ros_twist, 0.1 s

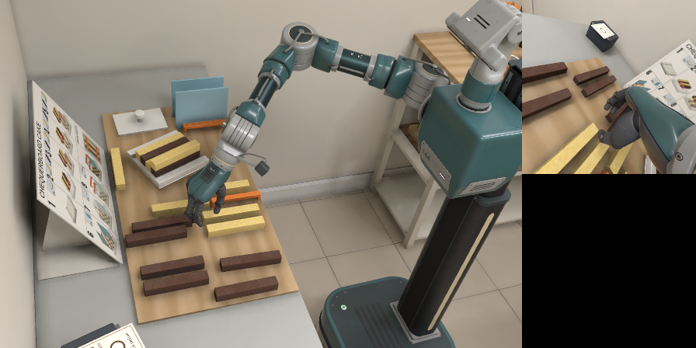R 647 -76 91, -2 0 -100, 91 42 -1, 40, tips 15 19 124, 24 74 125, 6 74 125, -10 41 66, -21 39 59. Base. Camera 907 832 1128, -29 -67 -68, -95 31 10

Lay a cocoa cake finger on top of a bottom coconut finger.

twist: {linear: {x: -0.005, y: 0.121, z: -0.014}, angular: {x: 0.01, y: 0.01, z: 0.71}}
gripper: {position: 0.040}
thumb: {thumb_x: 0.000, thumb_y: 0.000, thumb_z: 0.000}
index: {index_x: 0.000, index_y: 0.000, index_z: 0.000}
middle: {middle_x: 0.000, middle_y: 0.000, middle_z: 0.000}
ring: {ring_x: 0.000, ring_y: 0.000, ring_z: 0.000}
little: {little_x: 0.000, little_y: 0.000, little_z: 0.000}
cmd_vel: {linear: {x: 0.000, y: 0.000}, angular: {z: 0.00}}
